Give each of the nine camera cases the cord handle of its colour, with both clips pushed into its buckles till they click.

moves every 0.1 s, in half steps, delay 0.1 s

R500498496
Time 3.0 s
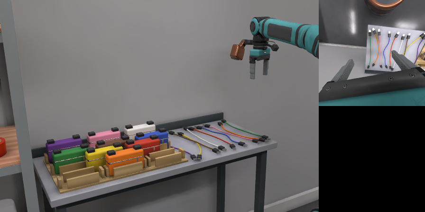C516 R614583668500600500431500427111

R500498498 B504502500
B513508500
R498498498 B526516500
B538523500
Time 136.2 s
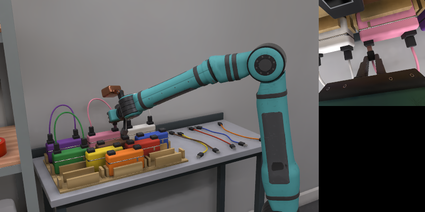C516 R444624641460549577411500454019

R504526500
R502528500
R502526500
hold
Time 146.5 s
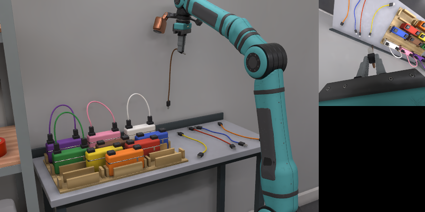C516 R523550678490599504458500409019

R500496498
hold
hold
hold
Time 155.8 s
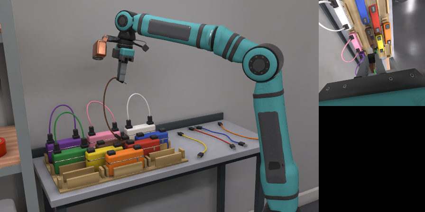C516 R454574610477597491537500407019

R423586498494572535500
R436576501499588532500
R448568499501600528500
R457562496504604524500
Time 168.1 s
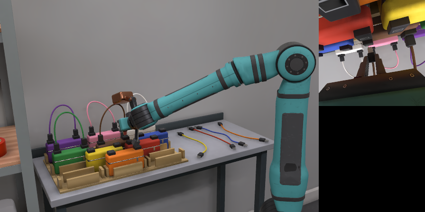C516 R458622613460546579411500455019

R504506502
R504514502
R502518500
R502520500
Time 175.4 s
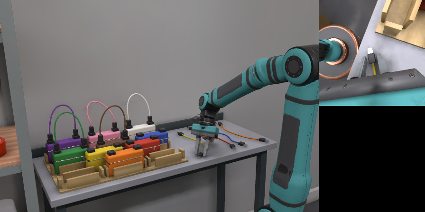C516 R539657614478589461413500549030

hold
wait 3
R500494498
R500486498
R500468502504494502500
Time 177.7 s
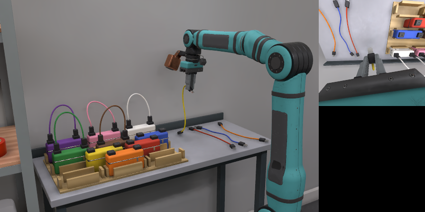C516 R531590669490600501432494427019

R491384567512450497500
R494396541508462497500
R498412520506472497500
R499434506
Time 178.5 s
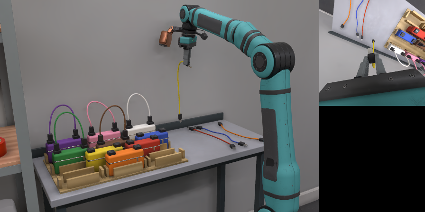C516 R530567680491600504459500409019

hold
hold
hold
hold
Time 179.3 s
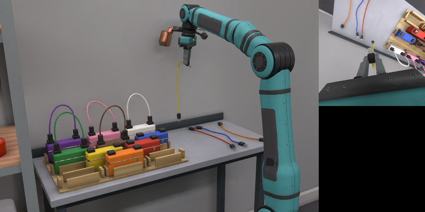C516 R530566680491600504459500409019

R504426496500488500500
R505404489500482500500
R508402477500476500500
R510416465500470500500
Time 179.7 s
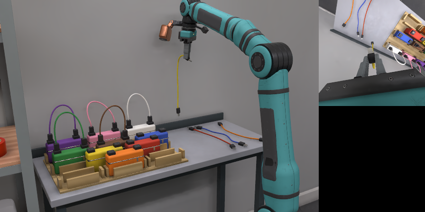C516 R530556680491600504465500406019

R513446446500468500500
R515470428500466500500
R517486410500466498500
R517494394500468498500
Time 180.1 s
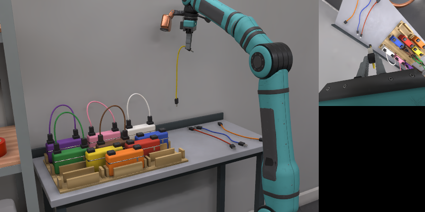C516 R532547672490599502482500402019

R513498376500468500500
R510498362498468500500
R499498355498466500500
R487498353498466500500
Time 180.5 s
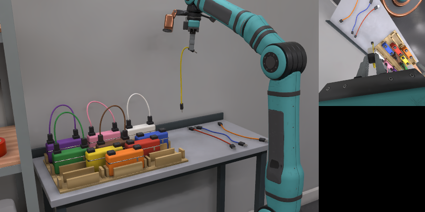C516 R534547653491600501500500400019

R467498357498466500500
R450498364500466502500
R429498375500466502500
R410498385498466502500
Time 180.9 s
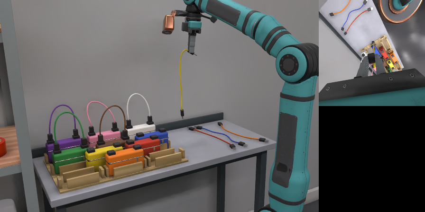C516 R529547632491600499518501402019

R389498397498468502500
R372498407498468502500
R353498415498472502500
R337498422498478502500
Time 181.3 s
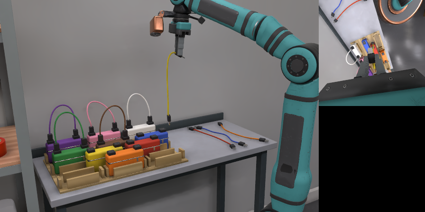C516 R512547616491600497535501406019

R332498427498486502500
R334498430498492502500
R349498435
R363498440
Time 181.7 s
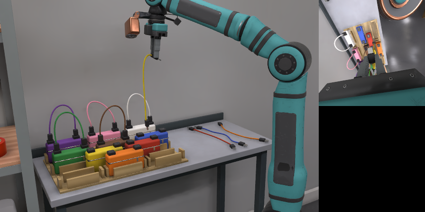C516 R487547604491600496543500410019

R380504448
R395514454
R414526465
R433534471
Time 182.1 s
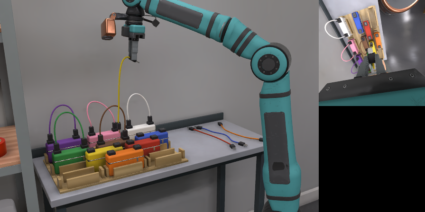C516 R468549596491599496543500410019

R452534479
R468528483
R483516492
R492508497
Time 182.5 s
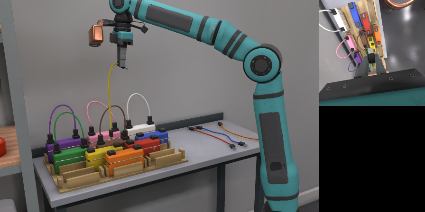C516 R460554593491599496543500410019

hold
hold
hold
hold
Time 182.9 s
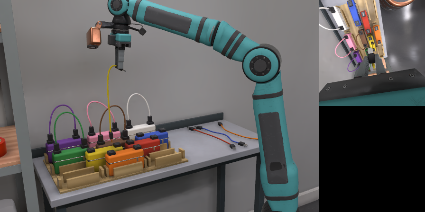C516 R459555592490599495543500410019

hold
hold
R506496501
hold
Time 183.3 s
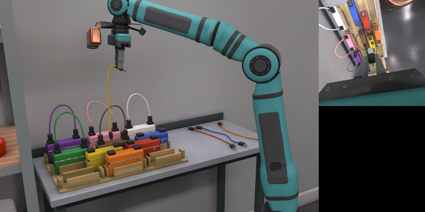C516 R458555592490599495543500410019

hold
hold
hold
R504500500500498500500
R504504502500496500500
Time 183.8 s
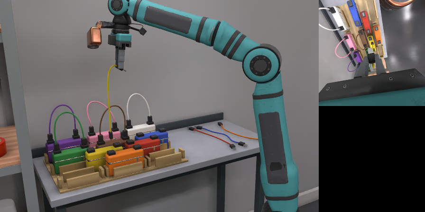C516 R459555593490599495543500410019

R502510502500492500500
R502516502500490502500
R496526498500488502500
R487536495498488504500
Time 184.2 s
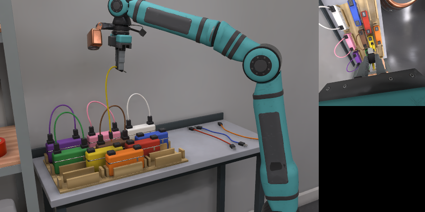C516 R459557593491599495547500412019

R473552491497490508500
R456564486493496513500
R440576484490508521500
R426584485489522527500
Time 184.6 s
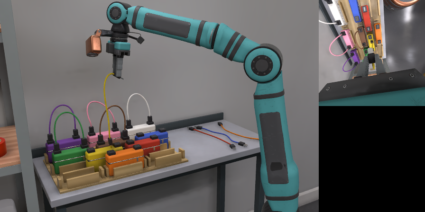C516 R454565591487599493551500414019

R420590488487542533500
R419592492490562537500
R425588496494584537500
R434582499497600534500
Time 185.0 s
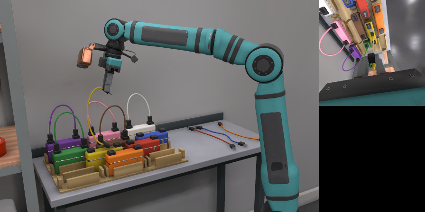C516 R441580590469595492530502404019

R445574498501606530500
R455564497503608526500
R465560492507602525500
R471560489513596527500
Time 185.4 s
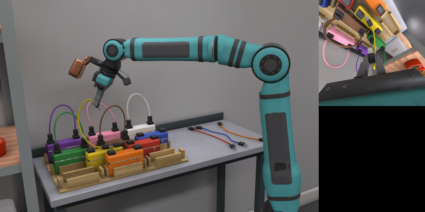C516 R432592589457589514474502404019

R476564484517590528500
R480570482523582532500
R484576478530576533500
R487582475538564536500
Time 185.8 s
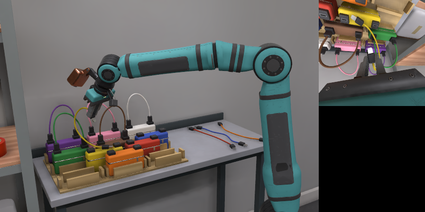C516 R428603587458580542431503427019

R491588471544552538500
R495582470544538536500
R499568472539524530500
R504548478530514523500
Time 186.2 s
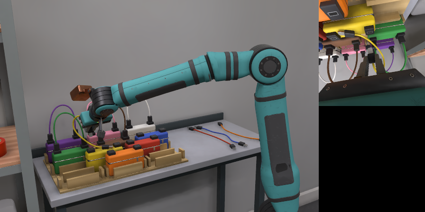C516 R427617583461560570413501450019

R507532485522506516500
R507520489515502509500
hold
hold
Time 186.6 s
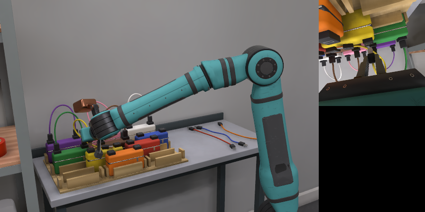C516 R427622581459547578412500453019

hold
hold
hold
hold
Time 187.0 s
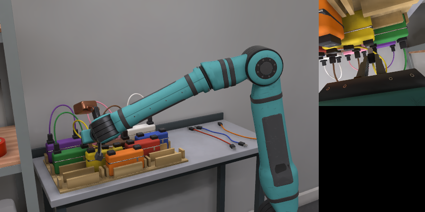C516 R427623580459547578412500453019

hold
hold
R502502502
R502508502
R502516502
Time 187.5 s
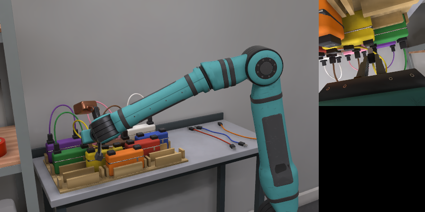C516 R427623580459547578412500453019

R502520500
R502520500
R502520500
R502524500
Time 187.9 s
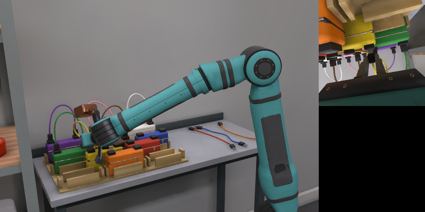C516 R427627580459546578412500453019

R502528500
R502526500
hold
R502508502
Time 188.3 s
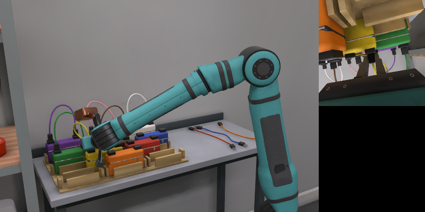C516 R427629580458545579412500453019

R502500502
R502498502
R502498502496502498500
hold
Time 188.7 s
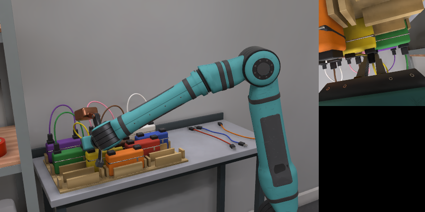C516 R427629581459546579411500453019

hold
hold
hold
hold
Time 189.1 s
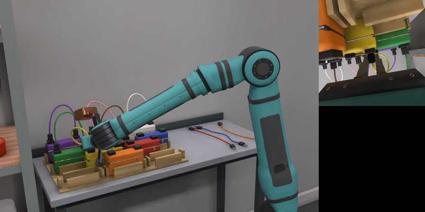C516 R427629581459546579411500454019

hold
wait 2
R502498500500500500511
hold
hold
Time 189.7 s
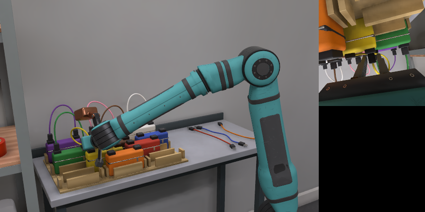C516 R427629581459546579411500454030

hold
R504494498
R507490491
R512478483498498498500
R517466474495496492500
R523454471490490483500
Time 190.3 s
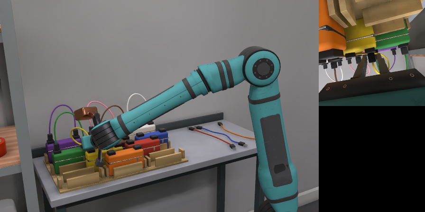C516 R428628579459547578411500454030

R527446473485484471500
R528448483478476458500
R528454495470468445500
R525464508463458435500
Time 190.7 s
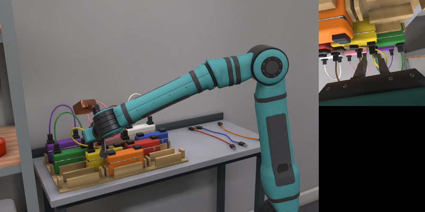C516 R432620575462559571417510446030

R522480518459450432500
R519492526457444430500
R517504532451438431500
R518514536447432433500
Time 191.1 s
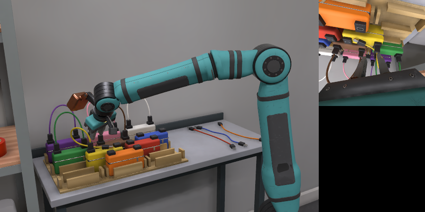C516 R435618578474584547440524424030

R520518536446430439500
R520520534446432447500
R517520528453442457500
R515518525460454466500
